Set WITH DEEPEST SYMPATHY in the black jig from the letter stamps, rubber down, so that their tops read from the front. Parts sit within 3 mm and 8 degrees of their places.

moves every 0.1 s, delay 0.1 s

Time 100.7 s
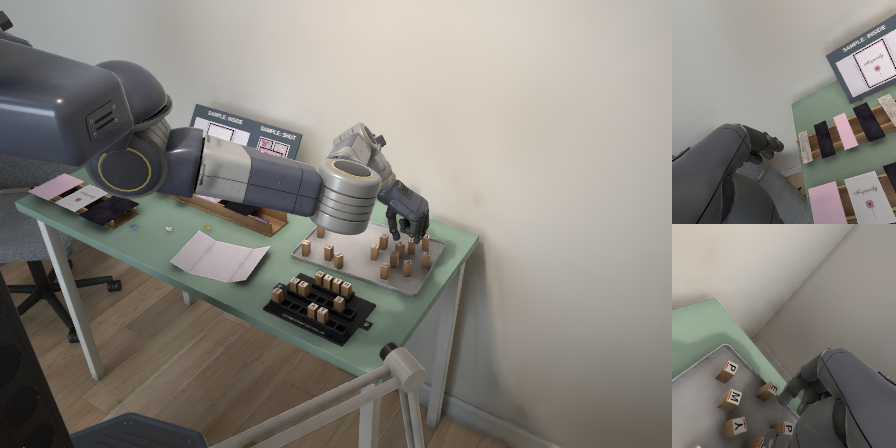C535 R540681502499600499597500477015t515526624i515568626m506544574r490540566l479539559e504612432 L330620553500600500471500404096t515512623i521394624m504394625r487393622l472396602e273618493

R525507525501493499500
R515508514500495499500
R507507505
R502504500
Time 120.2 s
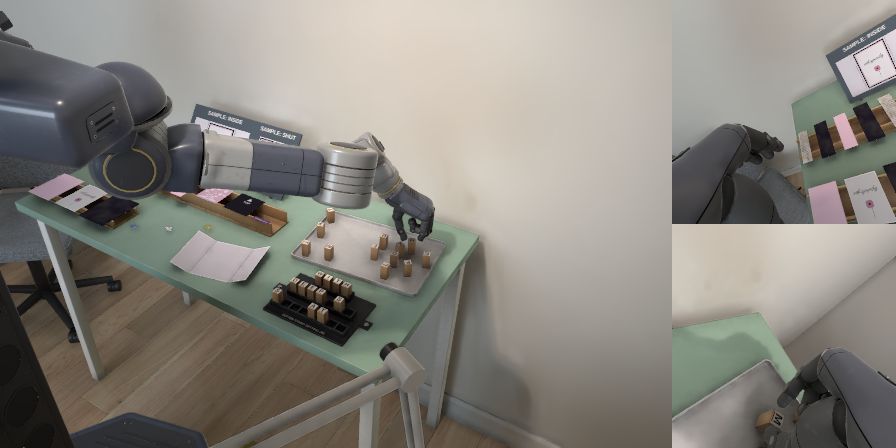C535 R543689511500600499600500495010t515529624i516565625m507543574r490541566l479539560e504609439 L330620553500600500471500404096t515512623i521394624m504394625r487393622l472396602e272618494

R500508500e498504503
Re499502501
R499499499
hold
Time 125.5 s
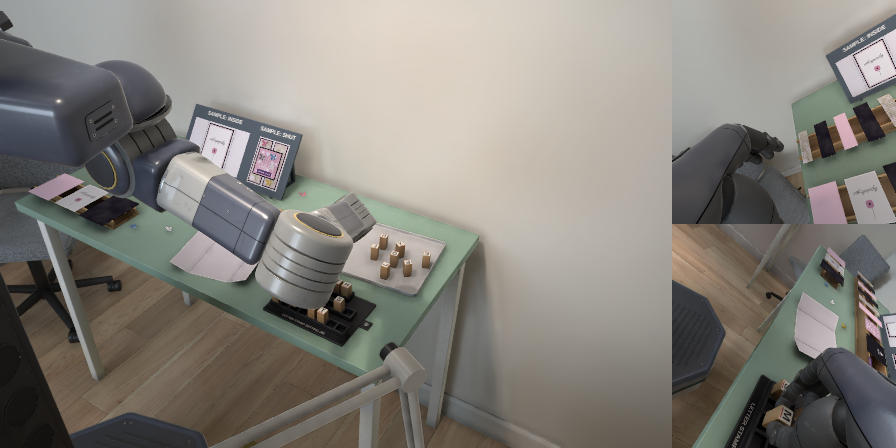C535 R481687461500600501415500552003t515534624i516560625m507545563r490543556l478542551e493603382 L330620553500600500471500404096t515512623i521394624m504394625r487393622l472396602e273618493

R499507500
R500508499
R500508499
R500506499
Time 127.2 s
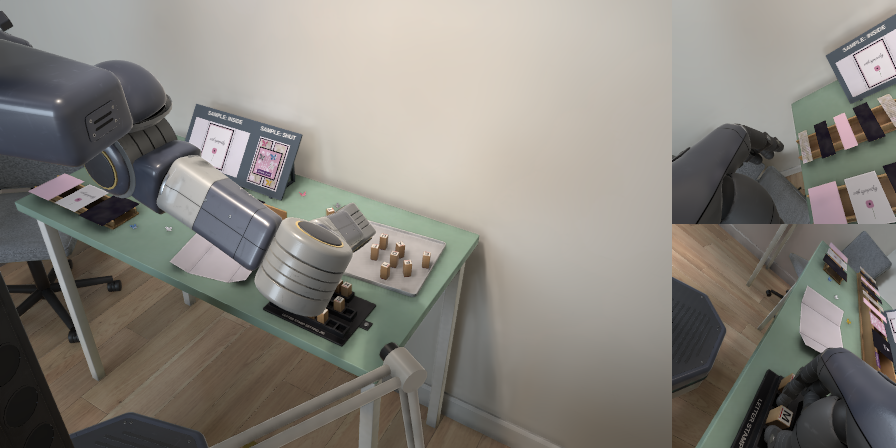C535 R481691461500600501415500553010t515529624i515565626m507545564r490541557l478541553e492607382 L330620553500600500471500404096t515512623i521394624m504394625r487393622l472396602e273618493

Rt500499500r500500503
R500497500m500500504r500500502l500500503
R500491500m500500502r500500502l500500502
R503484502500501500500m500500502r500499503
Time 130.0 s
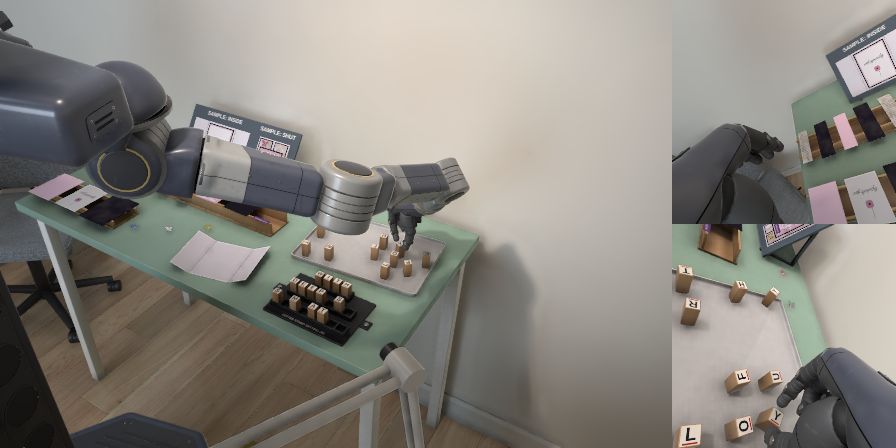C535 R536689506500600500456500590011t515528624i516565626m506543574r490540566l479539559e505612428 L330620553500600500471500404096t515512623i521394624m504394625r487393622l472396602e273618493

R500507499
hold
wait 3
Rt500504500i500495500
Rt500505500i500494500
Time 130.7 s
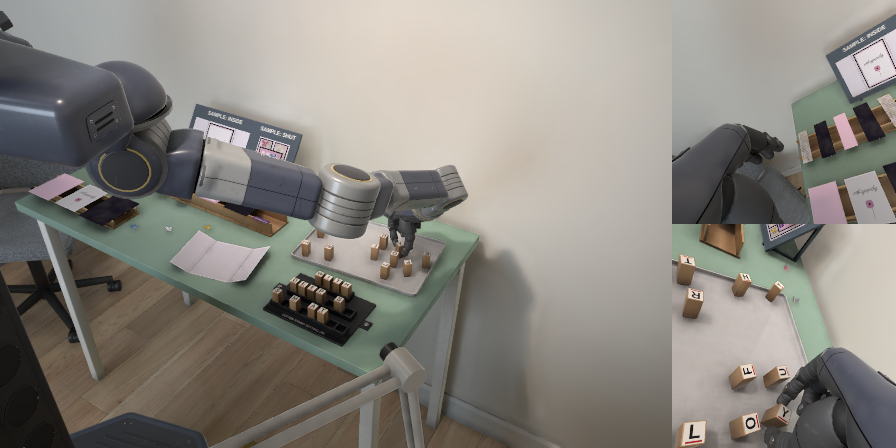C535 R536692506500600500456500590011t515528624i516565626m506543574r490540566l479539559e504614430 L330620553500600500471500404096t515512623i521394624m504394625r487393622l472396602e272618493

Ri500494500
Rt500504500i501493500
Rt500502499i500495498
R499500499t501507498i501492497m500500498r500500498l500500499
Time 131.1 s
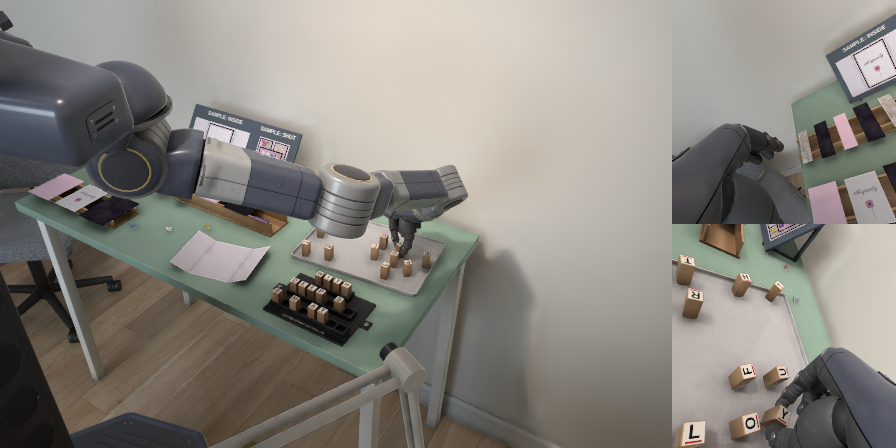C535 R536692506500600500456500590005t515532625i516560626m506543574r490540566l479539559e504614430 L330620553500600500471500404096t515512623i521394624m504394625r487393622l472396602e273618493

Rt501512496i502489495m500500497r500500497l500500497
Rm500500497
Rt501512496m500500497r500500497
Rm500500497r500500497l501500498e498506500
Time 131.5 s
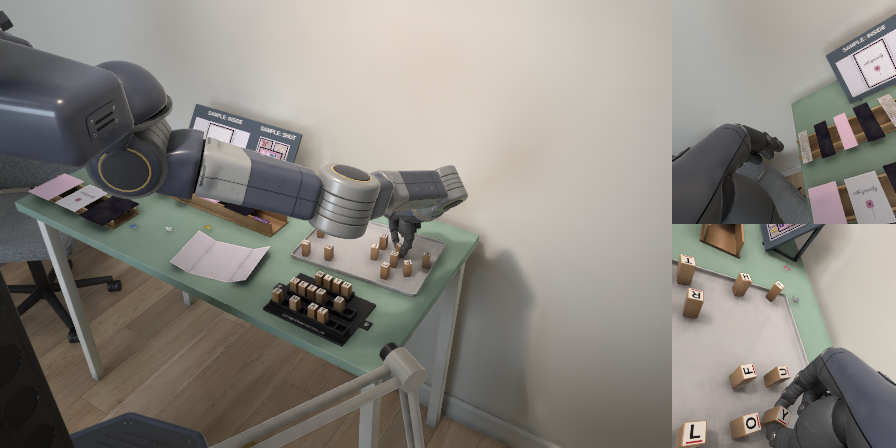C535 R536692506500600500456500590003t515533624i516558625m506543572r491540563l479540557e504614430 L330620553500600500471500404096t515512623i521394624m504394625r487393622l472396602e273618493

R499499500i501489497m500500497l501501498e496512500
Rm500500497r500500497l500500498e494516500
Rm500500497l500500498e493516500
Ri502488496m500500497r499501497l500500498e493516501
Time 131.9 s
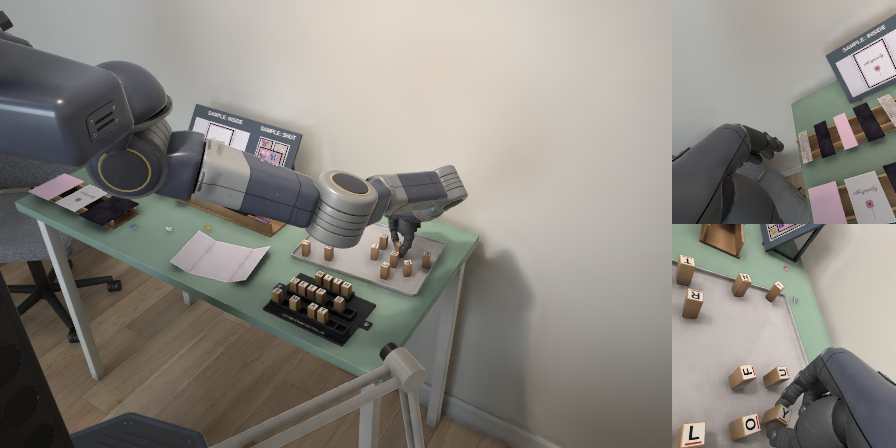C535 R536692506500600500456500590003t515533624i516559626m506544568r491540560l479540555e502618429 L330620553500600500471500404096t515512623i521394624m504394625r487393622l472396602e273618493

Re493516503
Rm500500497l500501498e492515504
Re492515505
Rt502511497m500501498r500501499e492514506
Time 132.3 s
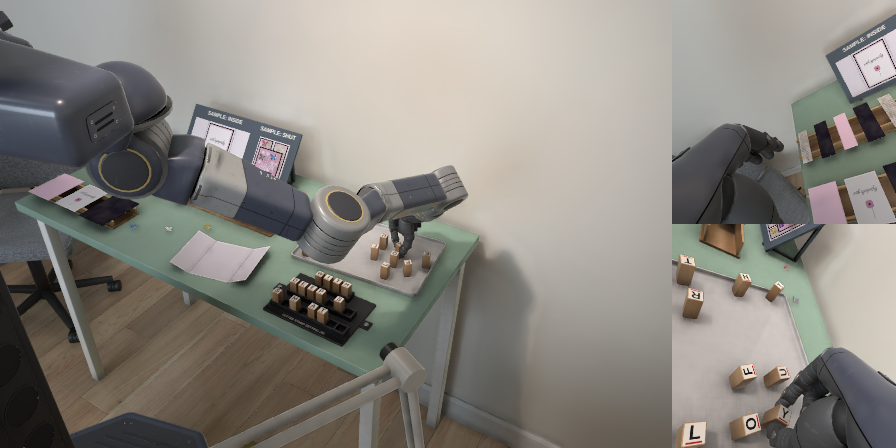C535 R536692506500600500456500590003t515533624i516559626m507544565r490541558l479540553e499625430 L330620553500600500471500404096t515512623i521394624m504394625r487393622l472396602e273618493

Re491514508
Rm500501499r500501499l500501499e491513509
Re492512509
Re492511510
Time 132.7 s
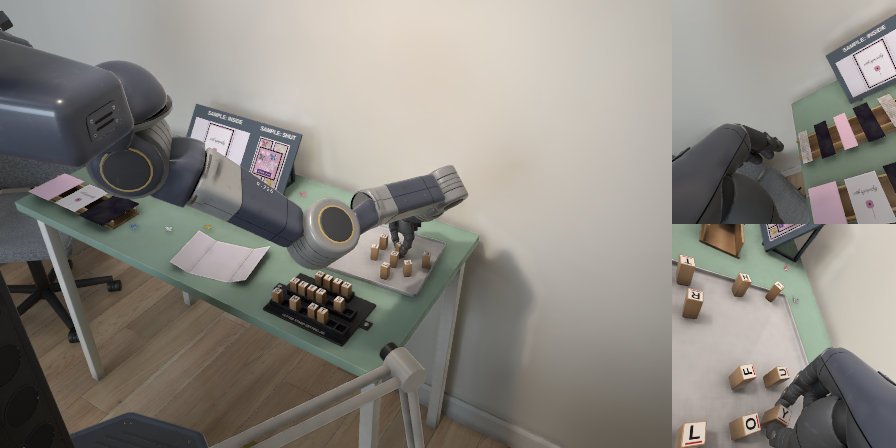C535 R536692506500600500457500590004t515533624i516559626m507545563r490542557l478541551e495632432 L330620553500600500471500404096t515512623i521394624m504394625r487393622l472396602e273618493

Re491510511
Re491509512
Re491508512
Re492507512
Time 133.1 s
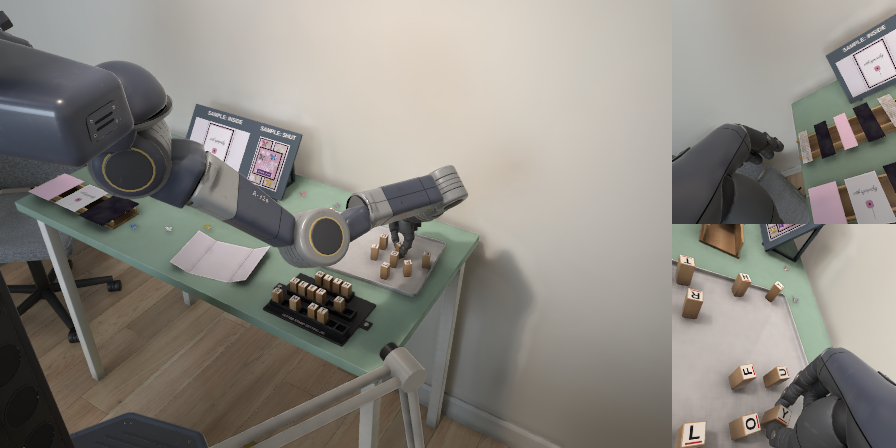C535 R536692506500600500457500590004t515533624i516559626m507545563r490542556l478542551e492636436 L330620553500600500471500404096t515512623i521394624m504394625r487393622l472396602e273618493

R499493499
R499486499
R498477498500501500500
R494472495500503500500
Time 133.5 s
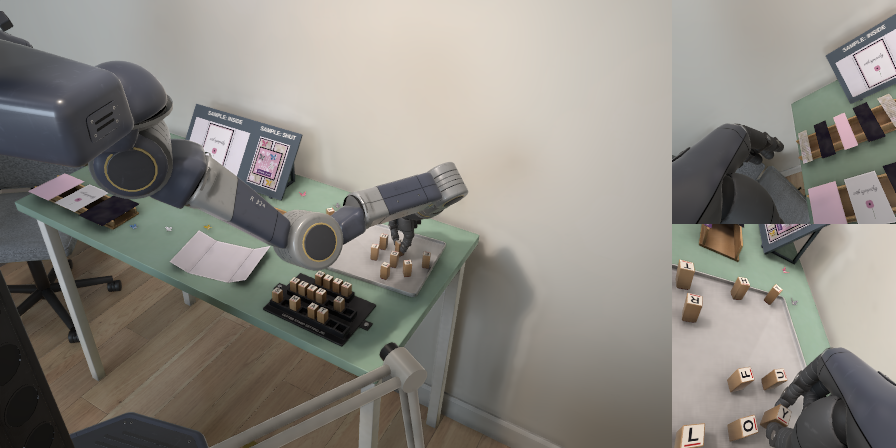C535 R536689506500600500456500590004t515533624i516559626m507545563r490542556l478542551e490638439 L330620553500600500471500404096t515512623i521394624m504394625r487393622l472396602e273618493

R484476489500507500500
R474483482500512500500
R466491477500516500500
R463496475500517501500
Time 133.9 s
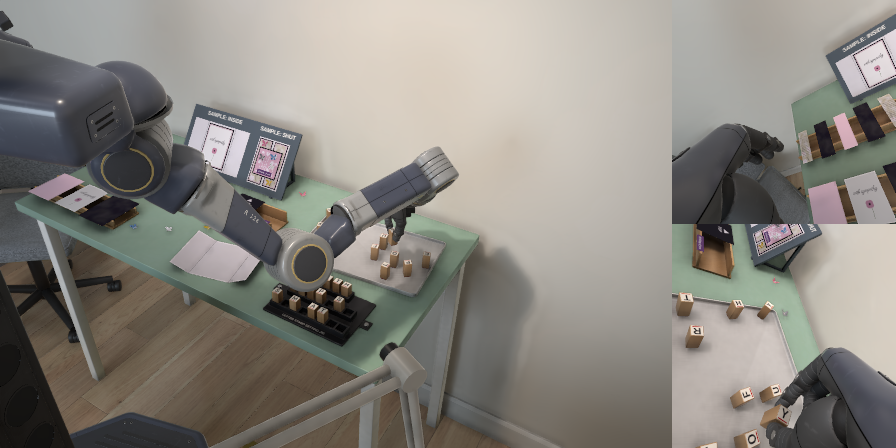C535 R530680502501600500466500594004t515533624i516559626m507545563r490542556l478542551e484646431 L330620553500600500471500404096t515512623i521394624m504394625r487393622l472396602e273618493

R462498474500517501500
R462499474500518500500
R461499474500518500500
R461499474500518500500
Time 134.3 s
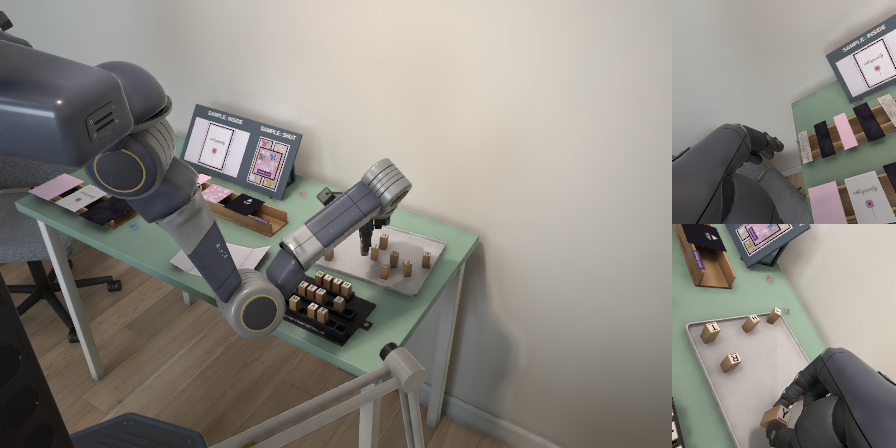C535 R514679490500600500493500600004t515533624i516559626m507545563r490542556l478542551e464660422 L330620553500600500471500404096t515512623i521394624m504394625r487393622l472396602e273618494

R462499474500518500500
R463500474500517500500
R463500474499517500500
R463500474499517501500
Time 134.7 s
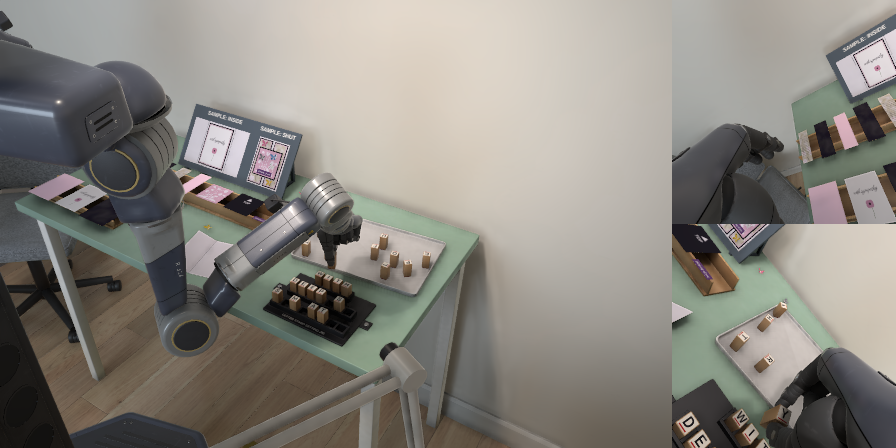C535 R497679479501600501520499598004t515533624i516559626m507545563r490542556l478542551e437667421 L330620553500600500471500404096t515512623i521394624m504394625r487393622l472396602e273618494

R463501474500517501500
R465502476500516500500
R473506480499513500500
R482512486499508500500
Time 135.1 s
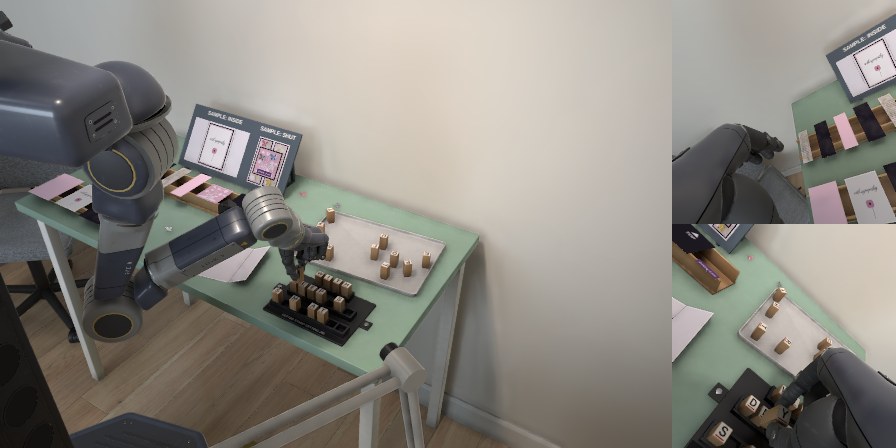C535 R481679468500600501545499589004t515533624i516559626m507545563r490542556l478542551e407663427 L330620553500600500471500404096t515512623i521394624m504394625r487393622l472396602e273618494

R492515493499504500500
R498515497e488493505
R500510499e496497504
Re499499501
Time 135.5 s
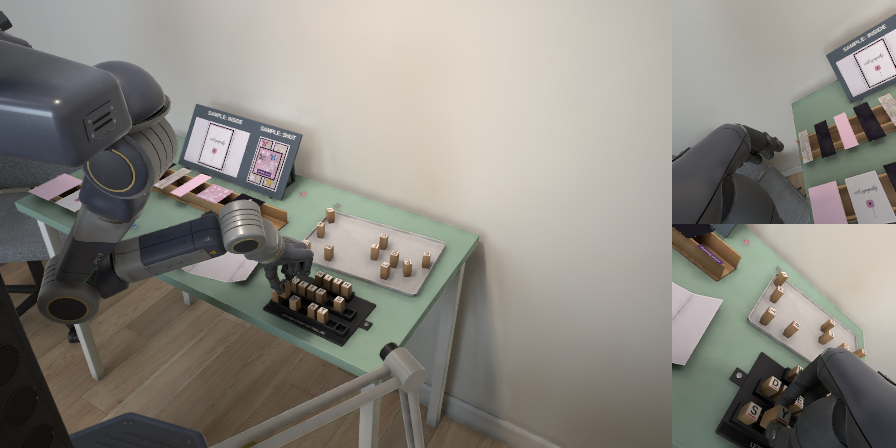C535 R477684464501600500553500585004t515533624i516559626m507545563r490542556l478542551e394656429 L330620553500600500471500404096t515512623i521394624m504394625r487393622l472396602e273618494

hold
hold
R502502500
R504504500
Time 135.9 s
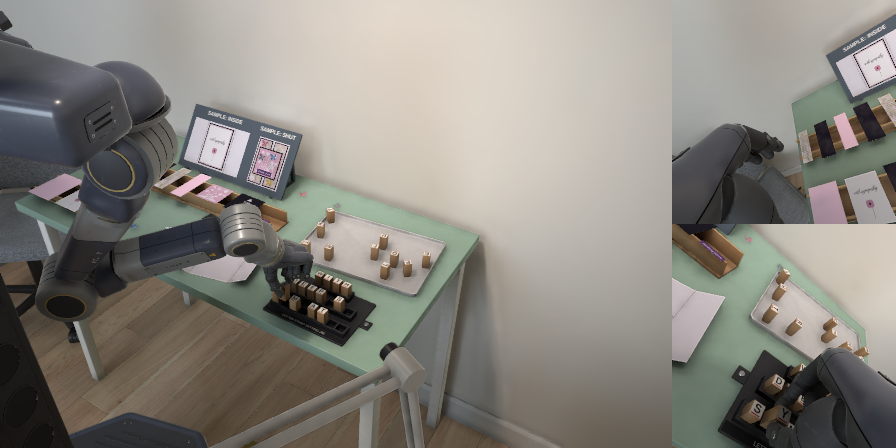C535 R476685464500600500552500585004t515533624i516559626m507545563r490542556l478542551e393656429 L330620553500600500471500404096t515512623i521394624m504394625r487393622l472396602e273618494

R503506500
R501507499
R500508499
R500509499
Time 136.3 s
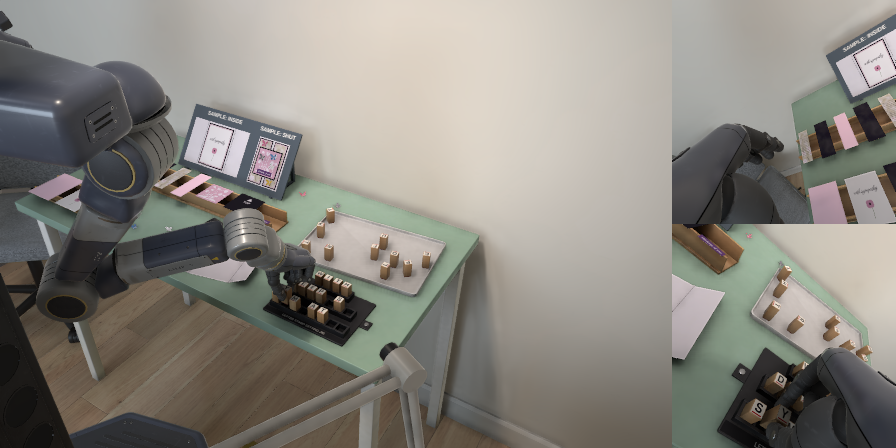C535 R477688464500600500552500585004t515533624i516559626m507545563r490542556l478542551e394656429 L330620553500600500471500404096t515512623i521394624m504394625r487393622l472396602e273618494

R500509499
R500507499
hold
hold
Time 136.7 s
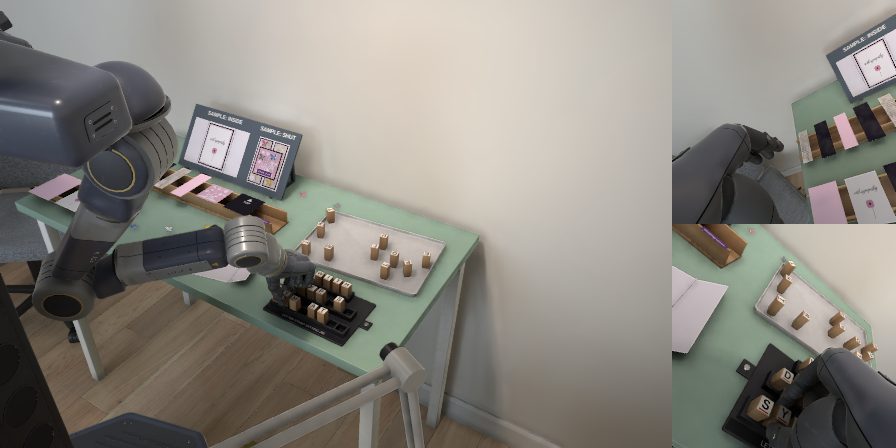C535 R477691464501600500552500585004t515533624i516559626m507545563r490542556l478542551e392656429 L330620553500600500471500404096t515512623i521394624m504394625r487393622l472396602e273618494

hold
Rt501505499i501494498r500501500
Rt500501500i500499500r500500499
Rt500499500i500502500r500499500
Rt500498500i500503500r500499500
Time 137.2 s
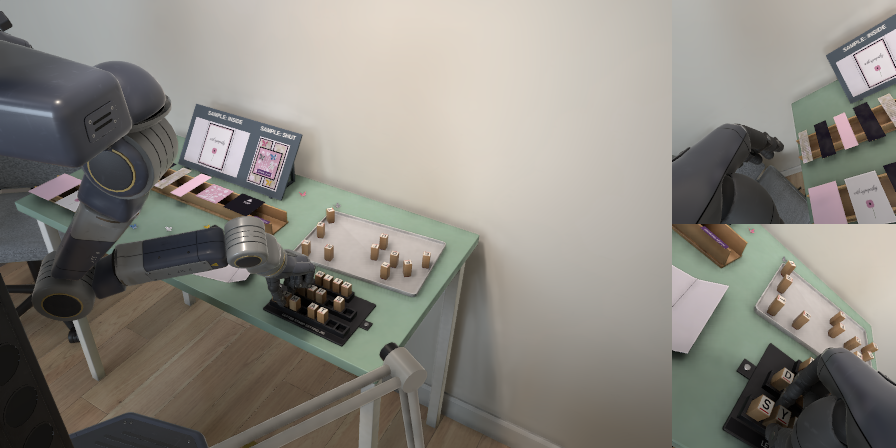C535 R477691464501600500552500585005t515532624i516560626m507545563r490542556l478542551e392656429 L330620553500600500471500404096t515512623i521394624m504394625r487393622l472396602e273618494

Rt500496500i499504500
R501500499r500501500
Rt500499500i499504500m500500502r500500503l500499501
Rm500499507r500499503l501498505
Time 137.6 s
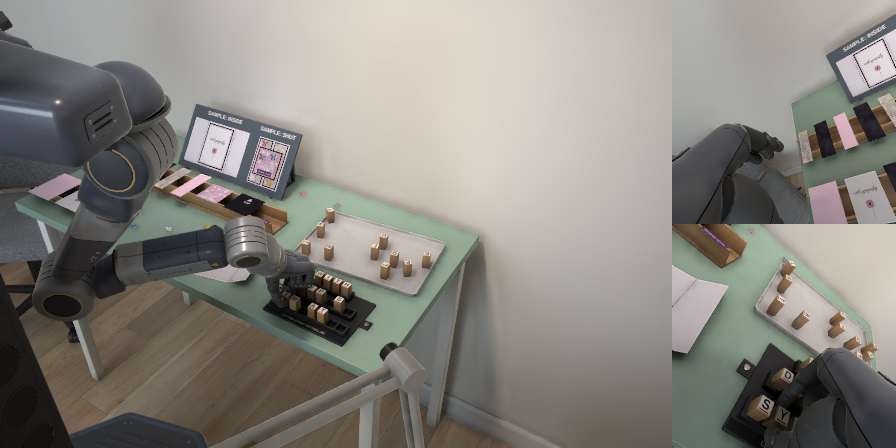C535 R477691464501600500552500585011t515528624i515564626m507545563r490542556l478542551e392656429 L330620553500600500471500404096t515512623i521394624m504394625r487393622l472396602e273618494

Rm500499505r500499507l500499504
Rm500497505l500499503
R500497499t500499500m500498504r500499504l500500502
R500491499r500500502
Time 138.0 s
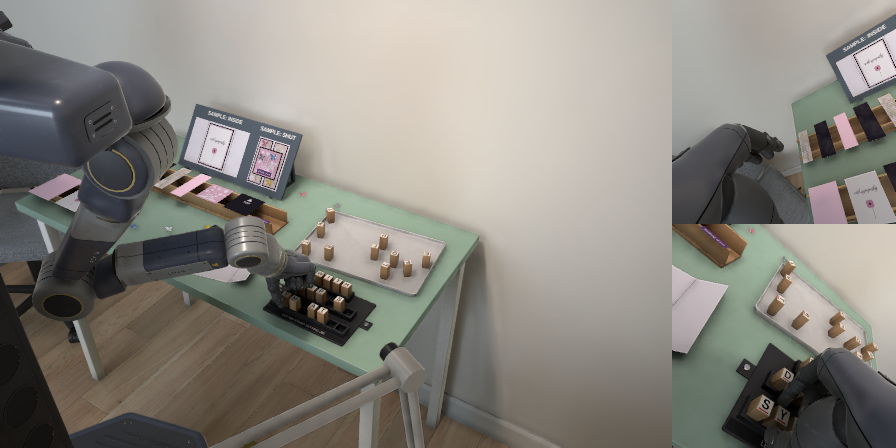C535 R477691464500600500552500585010t515529624i515566626m507542569r490541563l478540555e392656429 L330620553500600500471500404096t515512623i521394624m504394625r487393622l472396602e273618494

R501483500500499500500r500500502l500500502
R502476502m499501502r500500502
R504477511500496500500l500500502e522511496
R507485524501491501500
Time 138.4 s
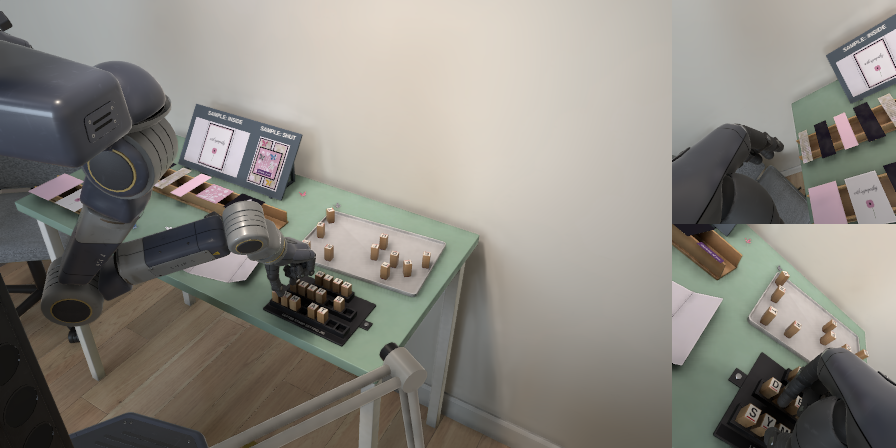C535 R477683465501600500551500586011t515528624i515566626m506542572r490540565l478540557e395657428 L330620553500600500471500404096t515512623i521394624m504394625r487393622l472396602e273618494

R511493535500487501500m500501501l501499502
R514497544500484500500m500501501
R515499548501482500500
R514500549501482500500m500501501
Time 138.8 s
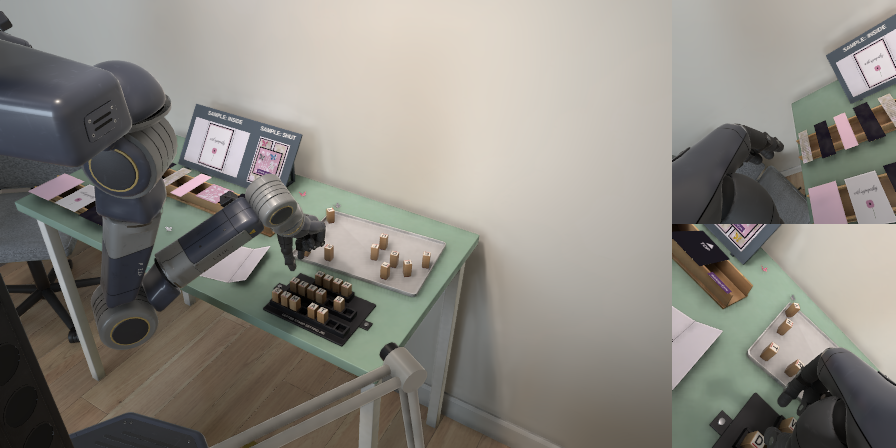C535 R482680482500600499532501595012t515528624i515566626m506543573r490540566l479539559e415665423 L330620553500600500471500404096t515512623i521394624m504394625r487393622l472396602e273618494

R514500550501482500500
R515500550501482500500
R515499550501482500500
R514499551502482500500e563480516
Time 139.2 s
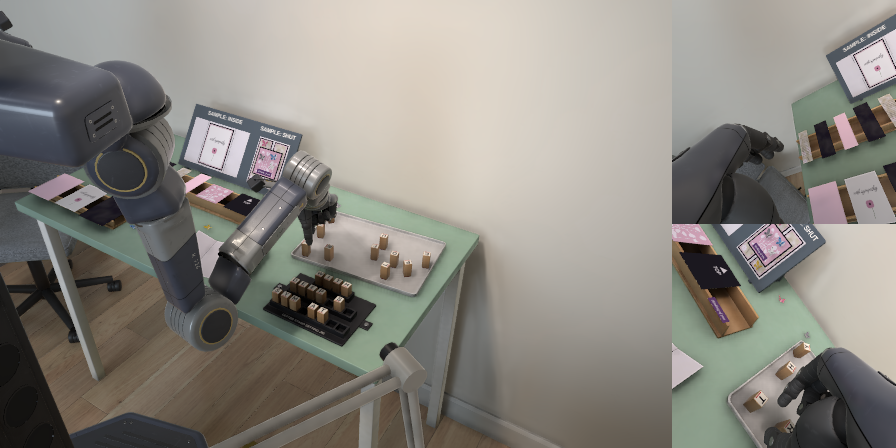C535 R488681504500600499505501600012t515528624i515566626m506544574r490540566l479539560e447666422 L330620553500600500471500404096t515512623i521394624m504394625r487393622l472396602e273618494

R514500551502482500500
R515501550501482500500
R514502548502482501500
R513504545502484501500
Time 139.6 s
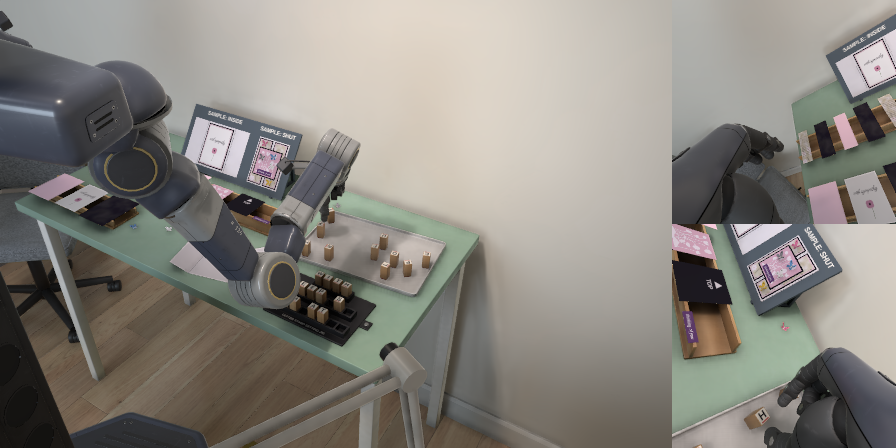C535 R494681526500600498478502597012t515528624i515566626m506544574r490540566l479539560e472655433 L330620553500600500471500404096t515512623i521394624m504394625r487393622l472396602e273618493

R509506535502488500500
R505507521502492499500
R503507509
hold
